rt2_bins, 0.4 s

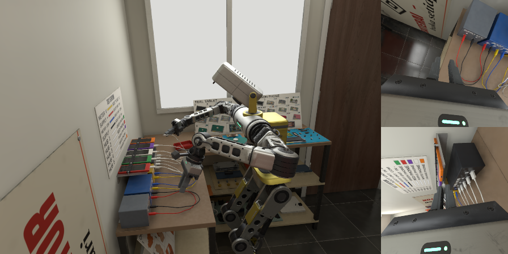R 517 -324 166, 76 62 -21, -5 -27 -96, 7. L 447 370 205, 43 6 -90, 14 -99 0, 21. Base. Camera 448 1152 740, -6 -94 -34, -99 8 -6

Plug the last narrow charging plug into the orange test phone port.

0 137 161 122 171 122 150 255 128 128 128 128 128 128 207 128 128 128
